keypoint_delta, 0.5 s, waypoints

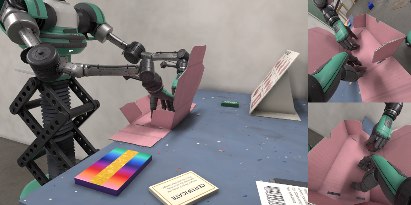R 26 291 880, 1 100 0, 56 0 83, 54, tips 16 11 124, 22 81 125, 4 79 125, -12 80 122, -27 82 109. L 113 273 1029, 12 99 -3, 36 -1 93, 15, tips 14 -43 123, 22 -57 124, 4 -88 126, -12 -89 122, -28 -74 109. Base. Camera 1089, 0 25 97, 100 -1 0

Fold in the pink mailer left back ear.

R499516497512500519486500483t492510499i500495501m500499500r500500500 L490529489508495509519499536t500497499i499504499m500500500r500500500l500500500 B500500500
